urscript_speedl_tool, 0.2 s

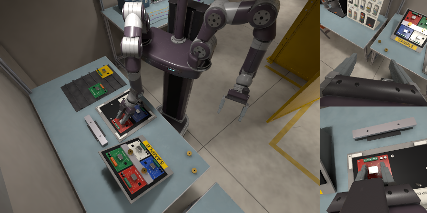R -230 934 538, -49 78 -39, -62 0 78, 40. L 357 734 454, -31 68 -66, -89 4 46, 94. Base. Camera 1835, 1 83 56, 100 -1 0

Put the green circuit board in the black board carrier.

speedl(in_tool([0.060, 0.146, -0.098, -0.44, 0.00, 0.54]), a=5) # right
rq_move(146) # right
speedl(in_tool([0.000, 0.000, 0.000, 0.00, 0.00, 0.00]), a=5) # left
rq_move(0) # left
set_base([0.000, 0.000, 0.00])
